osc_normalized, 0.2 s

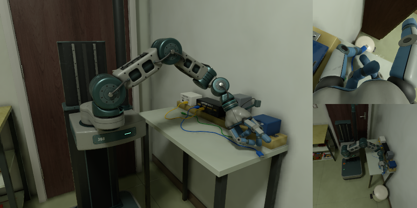R 466 498 36, 60 15 -79, -21 -92 -33, 0, tips 0 -24 157, 118 0 143, 0 -7 143, 24 0 98. Base. Camera 943 -166 421, -85 44 -28, 46 89 -1

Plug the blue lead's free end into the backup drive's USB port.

[0.027, -0.005, -0.044, -0.008, 0.015, -0.040, 1.00, 0.000, 0.000, 0.000, 0.000, 0.000, 0.000, 0.000, 0.000, 0.000, 0.000, 0.000, 0.000, 0.000, 0.000, 0.000]
